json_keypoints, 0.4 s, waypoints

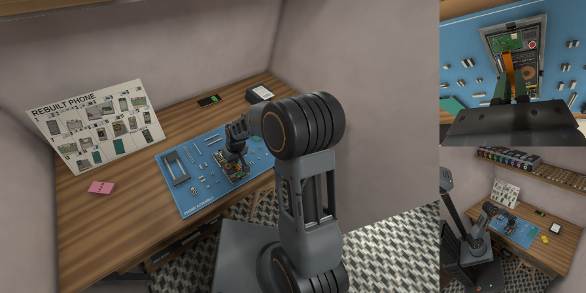R 430 188 49, 0 0 -100, -65 76 0, 11. Base. Head 10 53. Camera 13 179 696, 60 10 -80, 17 -99 0
{"arm": {"points": [430.1, 188.0, 169.3, 440.3, 176.4, 49.3, 420.0, 200.1, 49.3]}, "base": [0.0, 0.0, 0.000], "head": [0.168, 0.920]}

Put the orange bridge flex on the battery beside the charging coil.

{"arm": {"points": [429.7, 189.1, 163.7, 439.3, 177.9, 43.7, 420.3, 200.1, 43.7]}}
